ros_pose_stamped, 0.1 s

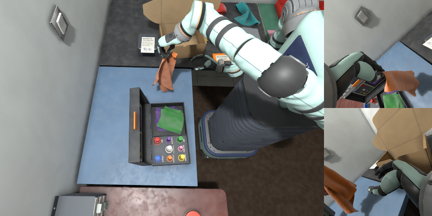R 416 -171 129, 93 33 -17, 34 -94 0, 35, tips 13 16 104, 18 63 105, 4 63 105. L 572 -81 318, 0 0 -100, -100 -8 0, 0, tips 12 -34 104, 19 -41 105, 4 -34 103. Base. Camera 601 379 870, -2 -39 -92, -100 1 2
right_pose: {position: {x: 0.4163, y: -0.1714, z: 0.1293}, orientation: {x: -0.754, y: -0.132, z: -0.634, w: 0.111}}
right_gripper: {position: 0.0348}
right_thumb: {thumb_x: 0.0126, thumb_y: 0.0159, thumb_z: 0.1042}
right_index: {index_x: 0.0181, index_y: 0.0630, index_z: 0.1050}
right_middle: {middle_x: 0.0036, middle_y: 0.0635, middle_z: 0.1054}
left_pose: {position: {x: 0.5720, y: -0.0805, z: 0.3180}, orientation: {x: 0.734, y: -0.679, z: -0.002, w: 0.000}}
left_gripper: {position: 0.0000}
left_thumb: {thumb_x: 0.0118, thumb_y: -0.0340, thumb_z: 0.1038}
left_index: {index_x: 0.0187, index_y: -0.0405, index_z: 0.1050}
left_middle: {middle_x: 0.0039, middle_y: -0.0339, middle_z: 0.1029}
base: {forward: 0.0000, left: 0.0000, turn_left: 0.000}

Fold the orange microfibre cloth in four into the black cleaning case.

right_gripper: {position: 0.0344}
right_thumb: {thumb_x: 0.0127, thumb_y: 0.0157, thumb_z: 0.1042}
left_gripper: {position: 0.0004}
left_thumb: {thumb_x: 0.0153, thumb_y: -0.0556, thumb_z: 0.0932}
left_index: {index_x: 0.0155, index_y: -0.0243, index_z: 0.0968}
left_middle: {middle_x: 0.0042, middle_y: -0.0300, middle_z: 0.1011}
base: {forward: -0.0001, left: 0.0000, turn_left: 0.000}
